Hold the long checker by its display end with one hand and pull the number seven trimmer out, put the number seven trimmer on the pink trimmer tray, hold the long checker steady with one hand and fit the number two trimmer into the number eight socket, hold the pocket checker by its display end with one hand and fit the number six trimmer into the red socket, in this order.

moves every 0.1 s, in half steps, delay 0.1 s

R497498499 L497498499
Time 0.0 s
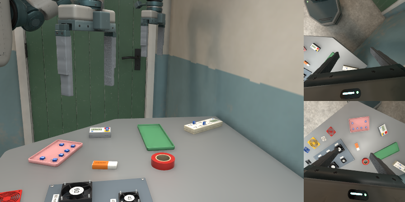C515 R471537397500600500547500588128e395486360 L506527527500600500547500588128e449435587

R498498501506508499500 L491500504495506493500
R501500506515520500500 L482506508487514484500
R505500511523530499500 L475510513478522475500
R508502518526534500500 L472512512476526469500
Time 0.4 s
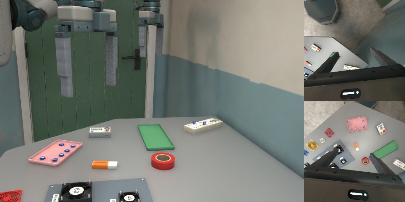C515 R471537398500600507556494583128e395488359 L504528528507600493553502585128e445438596

R512504523528534499500 L474514511477526467500
R517508525529536501500 L477516508479526466500
R524508529530536500500 L481518506479526468500
R529510536529536501460 L481518506481526467500
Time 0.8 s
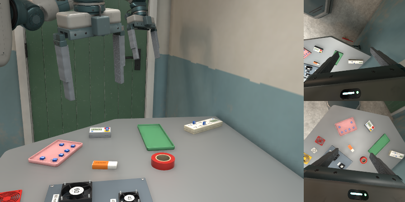C515 R474538402503598521570483569128e394491358 L501531530523595479565501576128e438448611

R528510538526532500460 L485518505486524467500
R524510535522526499461 L486516504490518472500e472662556
R522506532517522499500 L489512500494516476500e488684532
R521508528516520497460 L491510500495514478460e491700510
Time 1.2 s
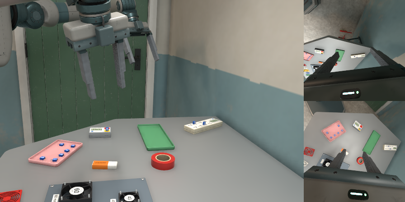C515 R479540408508593535581474552068e394496359 L499534531536587467574494567128e430475626

R527512536519524498460 L491516500497518473460e482706495
R534514548523530499477 L492524506499520468460
R541516559528534499500 L490530507506522463481
R544518561528536499500 L492532506512522462500
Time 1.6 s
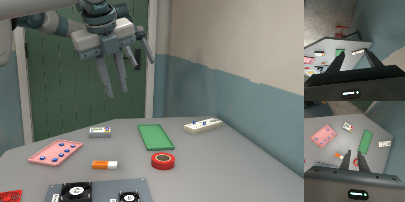C515 R486543416516588545589467532015e396503361 L498538531548578460580480556070e425518626

R547520563528536499500 L496532502520524465500
R550520565528536499500 L503532497527524471500
R550522565528534499500 L516532487531524476500
R549520564528534499500 L529530476533522481500
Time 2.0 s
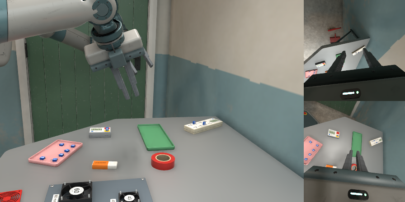C515 R495547428527579555593464506015e397511365 L498544531556574462582458540070e421524626

R541518554523528499500 L536524473531518486500e560428492
R532514543519524498500 L536518478525514491500e556464478
R525510533514518498500 L535514480519510494500e549512463
R522508530513516499500 L532512479517508495500e545544454
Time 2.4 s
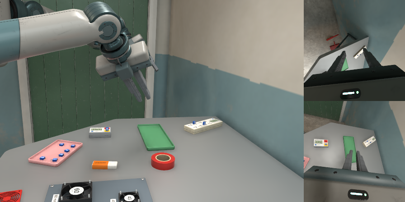C515 R501550435535573559593464489015e398516368 L504548527558575469581448525070e429515624

R522510532514516498500 L537512475520510496500e551570436
R531514541517522499500 L554516463526514495500e564598407
R539520549522528499500 L570522450531516497500e580594382
R546524556525532498500 L585526439538520497500e589572370
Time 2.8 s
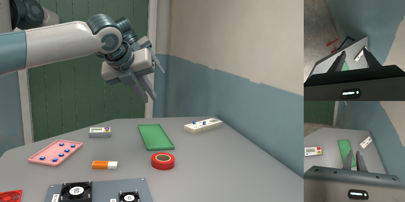C515 R506552442542567561591466476015e399520371 L513551522558577475581443512070e437525614

R548526560528534499500 L593524433540520498500
R546526561528536499500 L596524434543522499500
R543526560528536499500 L596524434542522501500
R544526555528536499500 L594524440543522503500
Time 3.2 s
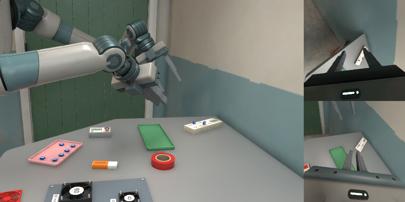C515 R516557452555557561583472452015e400528378 L529557511556582487581443487070e453534591

R542528552528536499500 L592524440541522504500
R540528546528538499500 L587526445540524507500
R534528542528538499500 L582528447540524507500
R531528537528536499500 L575528452539524509500
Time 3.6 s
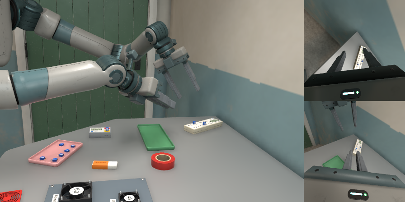C515 R524563461568547556570482431015e401537386 L546562500551586500580453463070e465532570

R527526532530536498500 L570526456539524509500
R525526526530536498500 L564526461537524510500
R520526522528536499500 L557528466538524512500
R513518514519526498500 L552530473536524513500
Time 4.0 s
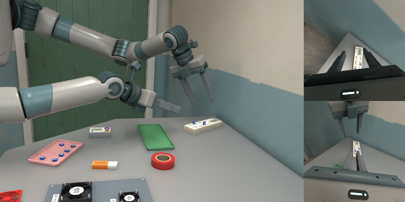C515 R529569467580537547552497414015e398551400 L560567492546588515574472439070e473524545

L546532480537526515500
R499502498 L540534487535526515500e505472382
L534534494533526516500
L523526497523518512500
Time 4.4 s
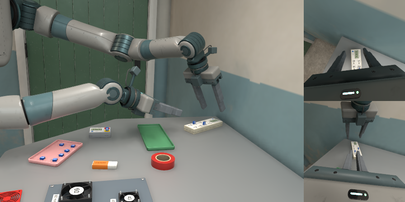C515 R530570468583534543546500411015e396555404 L568573489540587528565494424070e475518525

L510514502513510505500
R496496502
hold
hold
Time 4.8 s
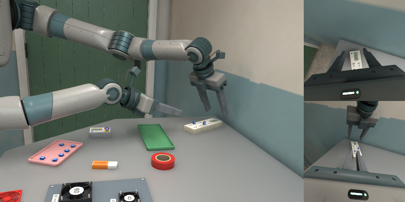C515 R530570468583534543546500411015e396555404 L569575489539587531562500421070e475517520

hold
hold
R495496498 L493496499
R495494498
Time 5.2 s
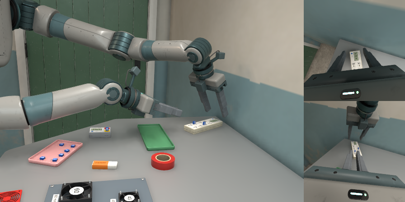C515 R531570468583534543546500411015e396555404 L569575489539587531562500421070e475517520

R493494499 L491496500
R495496498 L494496501
hold
hold
hold
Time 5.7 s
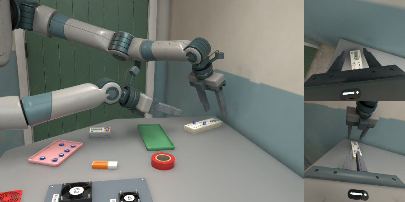C515 R530570467583534543546500411015e396555404 L569575489539587531562500421070e475517521

L497518499
L499540498500500500492
L499552498
L497546499
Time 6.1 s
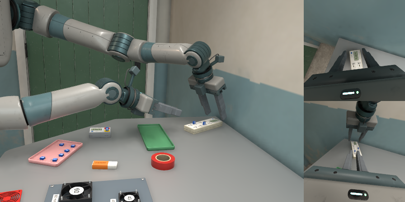C515 R530570467583535543546500411015e396555404 L569581489539587531562500422062e474519518

L496530500
hold
hold
hold
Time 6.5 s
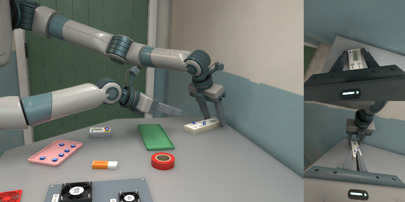C515 R530570467583534543546500411015e396555404 L569585489539587531562500421062e473521517

L496496500499500498460
L496496500500500500460
L496496500500500500460
L496496500500500500490
L496496500500500500490
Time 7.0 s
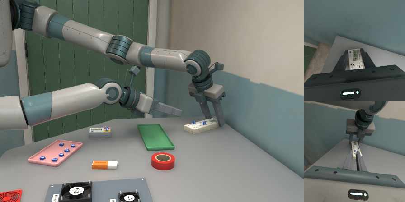C515 R530570467583534543546500411015e396555404 L569585488539587531562500422049e473521517

L496496502500500500490
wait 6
L494494501
hold
hold
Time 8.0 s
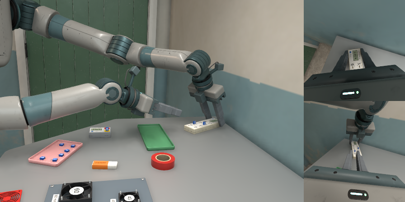C515 R530570467583534543546500411015e396555404 L569585489539587531562500422050e473521517

hold
R501502502 L491490495500502500500
R504510505 L484488489500506500500
R508516508 L475488478500514500500
R508518508 L468492470500520500500
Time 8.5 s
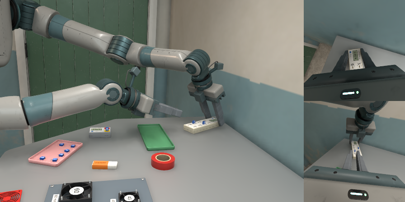C515 R531571468583534543546500411015e397555405 L568584487540587530560500420050e473522520

R509518507500502500500 L463496466500524500500
R509516507 L466500467500522500500
R507512506 L474502474498516501500
R504508505 L485504485
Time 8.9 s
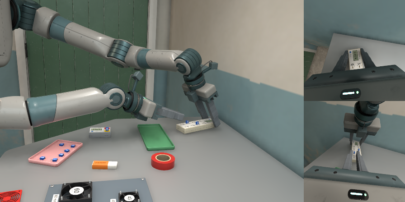C515 R533575469583535543546500411015e398554408 L563584482544586525549500413050e473526526

R501504502 L493502494498504501500
hold
hold
hold
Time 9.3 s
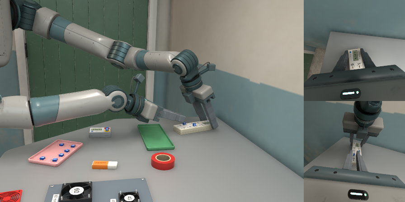C515 R534576470584535543546500411015e398554409 L562585481544587523547500412050e473527527

hold
hold
hold
R494496502 L497496497
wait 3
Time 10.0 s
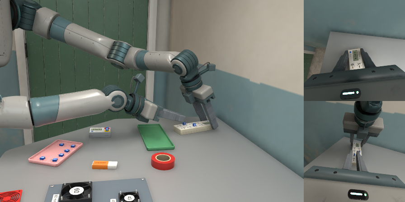C515 R534576470584535543546500411015e398554409 L562585481544587523547500412050e473527527

R500502500501498497500
R505506502
R510508502
R511508504
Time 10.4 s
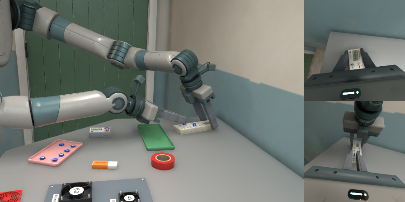C515 R535577470584534543546500411015e399553409 L562585480544587523547499412050e473527527

R511508506
R511508506
R507504506
hold
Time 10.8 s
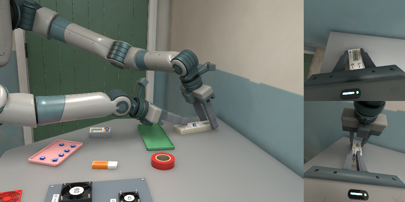C515 R538579471584534544546500411015e402551411 L562585481544587523547499412050e473527527

hold
hold
R496496500500500500485
hold
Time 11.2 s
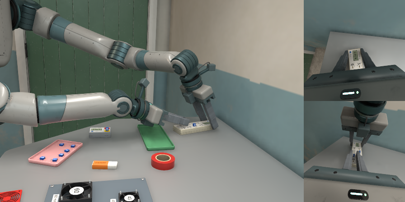C515 R538579471584534543546500411014e402551412 L562585481544587523547500412050e473527527

hold
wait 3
R496488500
R494480501
R490472498
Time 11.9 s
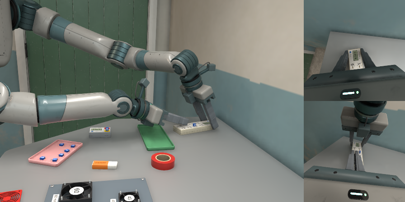C515 R538579471583534544546500411004e402551411 L562585480544587523547499412050e473526526

R488468497
R487478495
R490488498
hold
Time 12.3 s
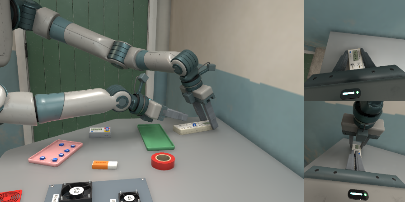C515 R537575471584534543546500411004e401551410 L562585481544587523547500412050e473527527

hold
R473480488491496510500
R449464474482492523500
R420454456475490533500
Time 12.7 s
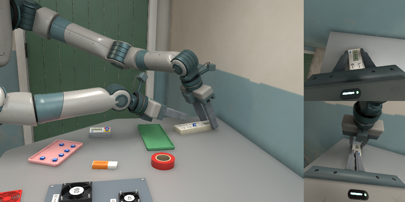C515 R535573470582537543547499412004e400551406 L562585481544587523547500412050e473527527

R401460447474490535500
R389468441476490535500e493452403
R383474437477490532500
R381480436479490531500
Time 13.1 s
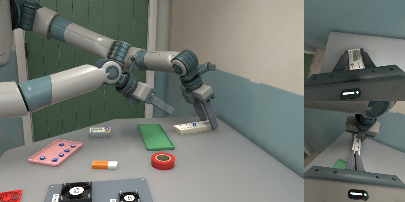C515 R521567462572556541551496414004e399546394 L562585480544587523547500412050e473527527

R379486437480490528500
R378490435480490528500
R378494435480490528500
R378496435481492528500
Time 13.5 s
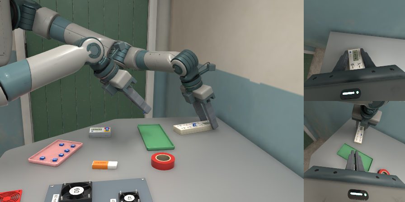C515 R498565450558573535557494418004e393538375 L562585481544587523547500412050e473527527

R378500435481492526500
R380504434481492526500
R379506433481492528500
R380510434481492528500
